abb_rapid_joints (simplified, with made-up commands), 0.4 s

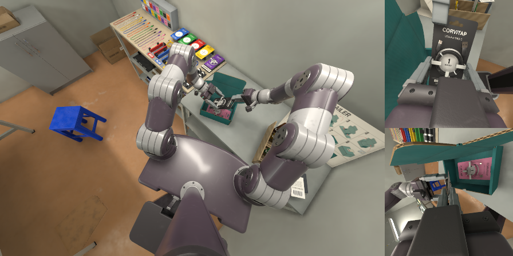R joints 1 42 21 92 77 46 -64, 502 -37 239, 14 70 -70, 1 -70 -71, 9. L joints 6 59 20 79 -111 -62 16, 486 47 182, -3 -83 -55, -99 12 -13, 81. Torso joints 906. Base. Camera -4 22 895, 33 14 -93, 39 -92 0
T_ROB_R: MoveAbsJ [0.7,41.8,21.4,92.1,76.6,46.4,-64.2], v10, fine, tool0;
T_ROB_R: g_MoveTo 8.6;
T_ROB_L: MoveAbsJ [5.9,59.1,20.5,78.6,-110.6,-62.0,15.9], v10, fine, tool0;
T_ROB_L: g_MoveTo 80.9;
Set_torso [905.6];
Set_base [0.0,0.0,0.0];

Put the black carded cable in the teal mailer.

T_ROB_R: MoveAbsJ [1.2,41.2,21.4,92.6,76.3,46.7,-64.5], v10, fine, tool0;
T_ROB_R: g_MoveTo 35.4;
T_ROB_L: MoveAbsJ [5.9,59.1,20.5,78.6,-110.6,-62.1,15.9], v10, fine, tool0;
T_ROB_L: g_MoveTo 75.0;
